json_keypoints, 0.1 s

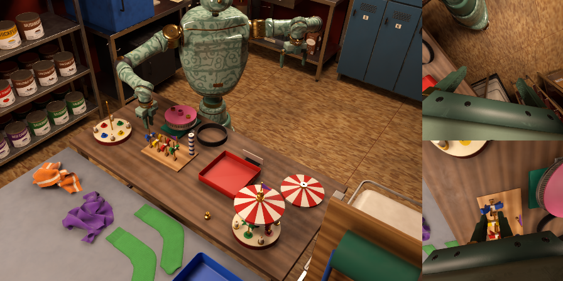R 462 -423 159, -1 0 -100, -68 74 0, 24. L 327 357 342, 0 0 -100, 0 100 0, 110. Base. Camera 1998 -425 1352, -74 15 -65, 20 98 1
{"right": {"points": [462.8, -423.2, 278.9, 476.9, -439.0, 158.8, 447.4, -407.0, 159.0]}, "left": {"points": [326.6, 356.9, 461.8, 326.6, 422.0, 341.8, 326.5, 292.0, 341.7]}, "base": [0.0, 0.0, 0.000]}

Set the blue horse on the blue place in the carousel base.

{"right": {"points": [466.2, -423.8, 274.5, 480.1, -439.8, 154.4, 450.9, -407.4, 154.6]}, "left": {"points": [326.5, 357.0, 461.7, 326.5, 422.0, 341.8, 326.4, 292.0, 341.7]}, "base": [-0.1, 0.0, 0.000]}
